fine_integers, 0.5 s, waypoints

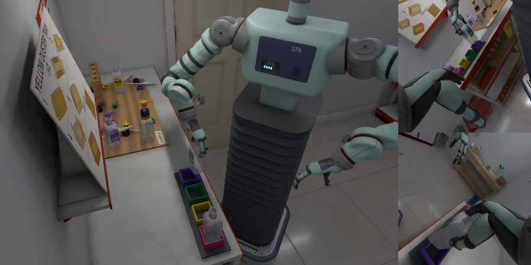R 363 -170 180, -1 0 -100, 55 83 -1, 46, tips 13 9 104, 18 68 105, 3 68 105. L 337 210 182, 0 0 -100, -50 87 0, 81, tips 13 10 103, 18 -89 104, 3 -90 105. Base. Camera 1014 160 879, -68 -34 -65, -46 89 1
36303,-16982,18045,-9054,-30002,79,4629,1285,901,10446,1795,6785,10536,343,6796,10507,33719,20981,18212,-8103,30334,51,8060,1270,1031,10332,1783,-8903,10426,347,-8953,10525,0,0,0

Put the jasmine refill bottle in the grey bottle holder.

43779,-13796,16975,-11963,-29147,83,3179,1374,1922,10372,1769,6091,10411,347,6291,10417,33712,21045,18229,-8098,30323,42,8060,1270,1031,10332,1784,-8903,10426,347,-8953,10525,-2,-1,-1
